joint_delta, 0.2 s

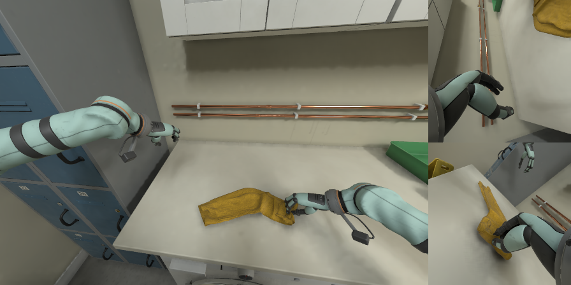R joints 48 61 -41 105 116 -56 -23, 492 -139 20, 7 26 -96, 28 92 27, 0, tips 13 37 103, 19 48 106, 4 46 105. L joints 73 94 -44 123 90 -67 18, 524 296 225, 47 34 -81, -67 74 -8, 39, tips 12 -13 105, 18 -65 105, 3 -65 106. Torso joints 214. Base. Head 15 24. Camera 167 24 481, 81 24 -54, 25 -97 -4

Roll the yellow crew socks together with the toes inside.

R561507457506473457584500t505530481i497474486m501488494 L500500500500500500500501t500500500i500501500m500500500 B500500500 E500500
